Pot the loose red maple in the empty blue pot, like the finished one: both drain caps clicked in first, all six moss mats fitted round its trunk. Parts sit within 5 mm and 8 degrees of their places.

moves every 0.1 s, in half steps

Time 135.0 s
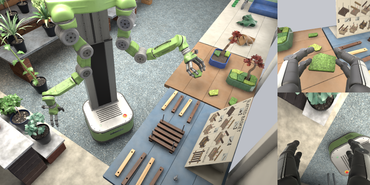C547 R346830481500600500506500600126t518426647i518574647m482574647r482426647e405743524 L608725505553553434422500438051t518533647i518467647m482459647r482541647e510732558

Lr500458487
Lm500541487r500457487
Lm500542487
Lm500543487r500456486
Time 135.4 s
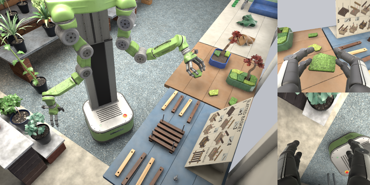C547 R346830481500600500506500600126t518426647i518574647m482574647r482426647e405743524 L608725505553553433422500438051t518533647i518467647m482460647r482541647e510732558

Lm500543486
Lm500544486
hold
hold
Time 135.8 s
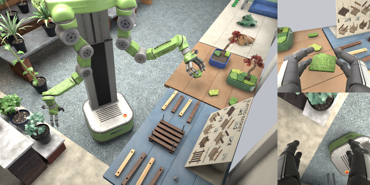C547 R346830481500600500506500600126t518426647i518574647m482574647r482426647e405743524 L608725505553553433422500438051t518533647i518467647m482460647r482541647e510732558

L498506525498510499500
L501516553498524499500
L516536584498542499500
L533550596498554499500
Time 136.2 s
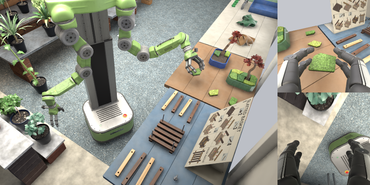C547 R346830481500600500506500600126t518426647i518574647m482574647r482426647e405743524 L609731517538552423410500456051t518533647i518467647m482460647r482541647e514731562

L559558575498556499500
L581560542500550500500
L576556517500538500500
L557548507503526499500
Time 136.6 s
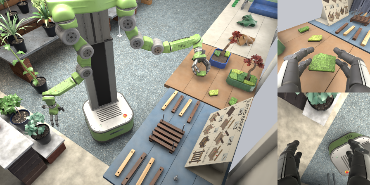C547 R347830481500600500506500600126t518426647i518574647m482574647r482426647e405743524 L622742525512551415401500485051t518533647i518467647m482460647r482541647e538719569

L533542503503516499500
L515536499503508499500
L504534499
L500530500t500503500i500497500m500541487r500458487
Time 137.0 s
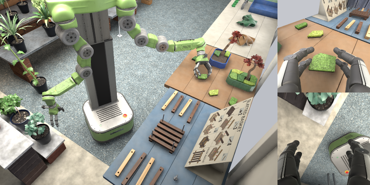C547 R346830481500600500506500600126t518426647i518574647m482574647r482426647e405743524 L627751525505551414400500494051t518534647i518466647m482460647r482541647e547714570

L500520500t500509500i500491500m500537490r500463490
Lt500514499i500486500m500531492r500468492
L498498499500500500500t500513500i500486500m500527494r500472494
Lm500526495r500473495
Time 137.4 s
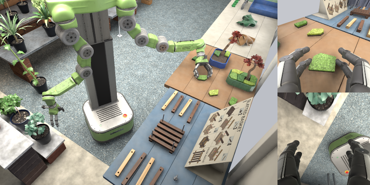C547 R347830481500600500506500600126t518426647i518574647m482574647r482426647e405743524 L627753525505551414400500494079t518548647i518452647m482459647r482541647e547714570

L497498501m500524495r500475495
Lm500522496r500477496
Lm500521496r500478496
Lm500519497r500480496
Lm500518497r500482497
Lm500516498r500483497
Lm500514498r500485498
Lm500513499r500486498
Lm500511499r500488498
Lm500509499r500490498
Lm500508499r500491499
Lm500506499r500493499
Lm500505500r500494500
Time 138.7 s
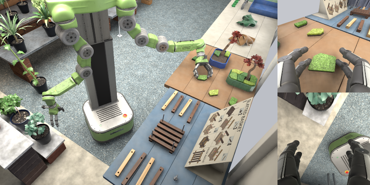C547 R347830481500600500506500600126t518426647i518574647m482574647r482426647e405743524 L627753525506551414400500494084t518550647i518450647m482457647r482542646e548714570

Lm500503500r500496500
Lm500502500r500498500
Lm500501500r500499500
Lm500499500r500501500
Lm500498500r500502500
Lm500497500r500503500
Lm500495500r500505500
Lm500495500r500505500
Lm500496500r500504500
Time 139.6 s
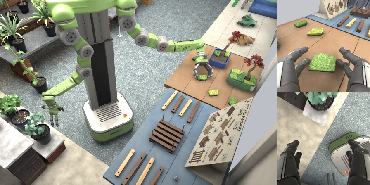C547 R347830481500600500506500600126t518426647i518574647m482574647r482426647e405743524 L627753525506551414400500494084t518550647i518450647m482452647r482548647e548714570

Lr500503500
hold
hold
L497480508
L497462516500498500500t500497500i500503500m500503500r500497500
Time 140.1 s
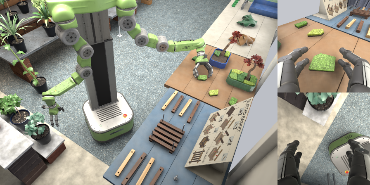C547 R347830481500600500506500600126t518426647i518574647m482574647r482426647e405743524 L628750526506551414400500493084t518550647i518450647m482450647r482550647e547714570

L496458518503482499500t500491500i500508500m500508500r500491500
L492466512506464500500t500498500i500502500m500502500r500498500
L489476502508448503500t500496499i500507500m500507500r500494500
L489484494508438503500t500500499i500504500m500504500
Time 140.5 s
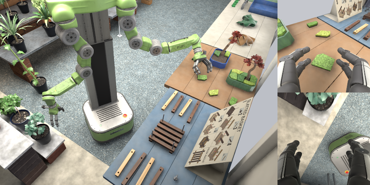C547 R346830481500600500506500600126t518426647i518574647m482574647r482426647e405743524 L627745528529556422406500466071t518544647i518456647m482457647r482544647e536721569

L492490491507434504500t500499500i500505500m500505500r500495500
L494492492505432504500t500496500i500504500m500503500r500496500e416546467
L494492494505432504500t500496500i500505500m500505500r500496500e426536469
L492492493507432504500t500498500i500502500m500502500r500498500e439526469
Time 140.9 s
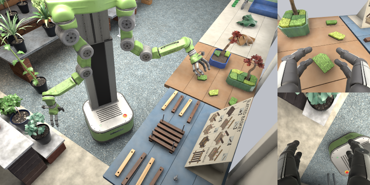C547 R346830481500600500506500600126t518426647i518574647m482574647r482426647e405743524 L627743527559560447433500426063t518540646i518461647m482461647r482539647e519731563

L494490492506432506500t500498500i500503500m500503500r500497500e454512468
L496492492504434508500i500499500m500499500r500501500e470504469
L496492492504438508500i500499500r500501500e487498468
L497494495504442508500r500501500e499496470
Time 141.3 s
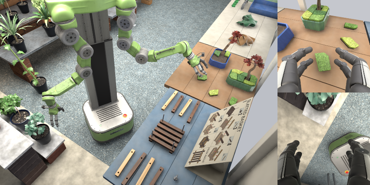C547 R346830481500600500506500600126t518426647i518574647m482574647r482426647e405743524 L626742526573565479473499404061t518539646i518461647m482461647r482539647e512732556

L499496496503456505500
L499496497501472503500
hold
hold
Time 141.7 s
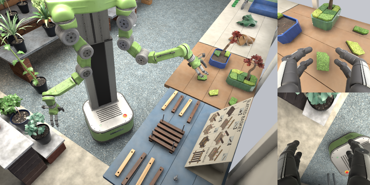C547 R346830481500600500506500600126t518426647i518574647m482574647r482426647e405743524 L626742526574567492490500400061t518539646i518461647m482461647r482539647e513731553

hold
hold
hold
L504512501500498500500
L508528503
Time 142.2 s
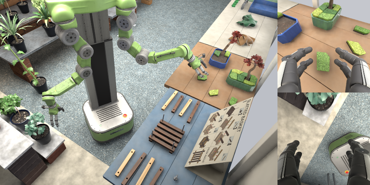C547 R346830481500600500506500600126t518426647i518574647m482574647r482426647e405743524 L627743526574567493491500400061t518539646i518461647m482461647r482539647e513731553

L510540501
L510542501
L508538501
L506530502500498500500
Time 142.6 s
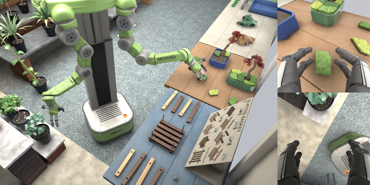C547 R346830481500600500506500600126t518426647i518574647m482574647r482426647e405743524 L629752526574567493491500400061t518539646i518461647m482461647r482539647e513733553

L502516501
hold
hold
Lt500497500i500503500m500503500r500497500
Lt500495500i500505500m500505500r500495500
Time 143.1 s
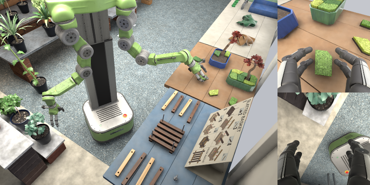C547 R346830481500600500506500600126t518426647i518574647m482574647r482426647e405743524 L630753526574567494492500400060t518538646i518462647m482462647r482538647e513733553

Lt500495500i500505500m500505500r500495500
Lt500495500i500505500m500505500r500495500
Lt500495500i500505500m500505500r500495500
Lt500499500i500502500m500502500r500498500
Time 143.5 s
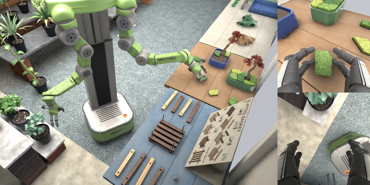C547 R346830481500600500506500600126t518426647i518574647m482574647r482426647e405743524 L630753526574567494492500400046t518531646i518468647m482468647r482532647e513733553

Lt500496500i500507499m500507499r500493499
Lt500493498i500511497m500512497r500488497
Lt500492498i500513497m500514497r500486497
Lt500501501i500497501m500502500r500498500
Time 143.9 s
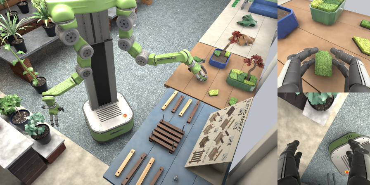C547 R346830481500600500506500600126t518426647i518574647m482574647r482426647e405743524 L630753526574567494492500400031t518525645i518478644m482469646r482531646e513733553

L499496502m500502500r500498500
L499482502m500503500r500497500
L499466502t500502500m500504500r500496500
L498460499r500495500
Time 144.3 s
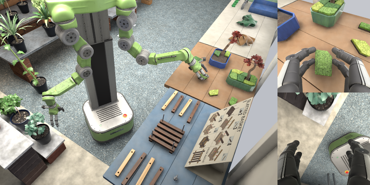C547 R346830481500600500506500600126t518426647i518574647m482574647r482426647e405743524 L630749526574567494492500400042t518529647i518471647m482468647r482532647e514732553

L498466499m500505500
L497480501r500495499
Lm500506499r500494499
Lm500507499
Lr500494499
L501496503m500507498r500493498
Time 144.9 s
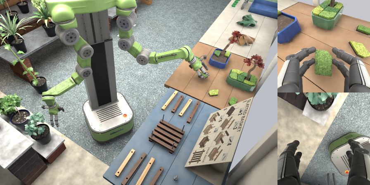C547 R346830481500600500506500600126t518426647i518574647m482574647r482426647e405743524 L630746526574567494492500400042t518529647i518471647m482469647r482531647e514731552

L514492513500502500500m500508498
L533484526500504500500r500492498
L559476545500508500500m500508498
L580468563501510498500
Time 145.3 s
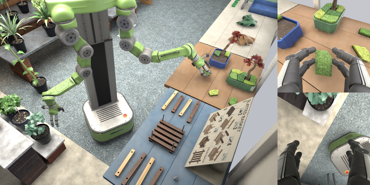C547 R346830481500600500506500600126t518426647i518574647m482574647r482426647e405743524 L637743531574567492489500401042t518529647i518471647m482469647r482531647e520729553

L587462574500516500500m500509498r500491498
L585460579500520500500
L581460584500520500500r500490498
L577464585500520500500m500510498
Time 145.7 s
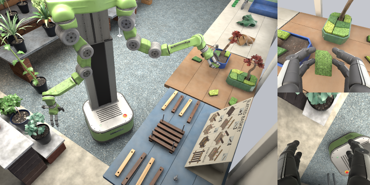C547 R347830481500600500506500600126t518426647i518574647m482574647r482426647e405743524 L655736547572567483477500403042t518529647i518471647m482469647r482531647e537719560

L579472577500524500500
L578482562500526500500r500489498
L561488544500522500500m500511498
L538492525500516500500
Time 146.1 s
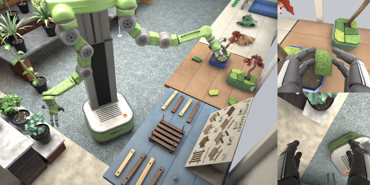C547 R347830481500600500506500600126t518426647i518574647m482574647r482426647e405743524 L671732560568568471461500408042t518529647i518471647m482469647r482531647e553703569

L515496511r500488498
L503496503m500512497
hold
Lr500487498
